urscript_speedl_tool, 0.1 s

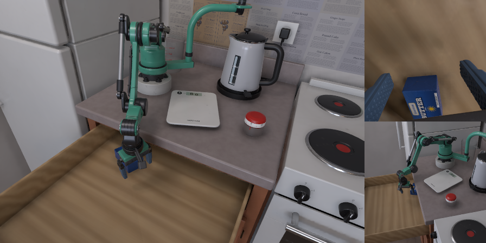R -111 527 494, 1 98 19, -77 13 -63, 76. Camera 610, 3 58 82, 100 -5 0

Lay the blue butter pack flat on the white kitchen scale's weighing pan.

speedl(in_tool([-0.122, 0.054, 0.038, -0.04, 0.05, 0.00]), a=5)
rq_move(0)
